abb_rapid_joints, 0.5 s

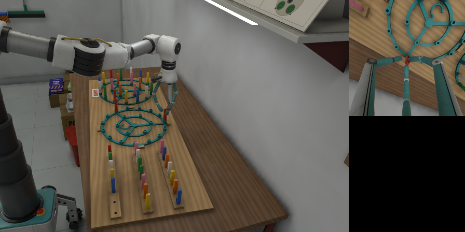R joints 75 9 -84 56 75 -87 -44, 705 -45 90, -1 -3 -100, -3 100 -3, 24, tips 0 -23 200, 15 7 199, -15 7 199. Torso joints 490. Base. Camera 436 -1111 769, 24 81 -54, 97 -24 7
MoveAbsJ [75.1,8.6,-84.1,56.1,74.7,-86.6,-44.0], vmax, fine, tool0;
g_MoveTo 24.0;
Set_thumb [0.0,-23.0,199.7];
Set_index [14.5,7.3,199.2];
Set_middle [-14.5,6.6,198.9];
Set_torso [489.8];
Set_base [0.0,0.0,0.0];

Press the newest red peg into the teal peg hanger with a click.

MoveAbsJ [76.3,9.0,-83.3,57.6,75.1,-88.4,-43.2], vmax, fine, tool0;
g_MoveTo 28.1;
Set_thumb [0.0,-21.3,199.7];
Set_index [17.1,9.7,199.0];
Set_middle [-17.5,9.6,199.8];
Set_base [0.2,-0.1,0.0];
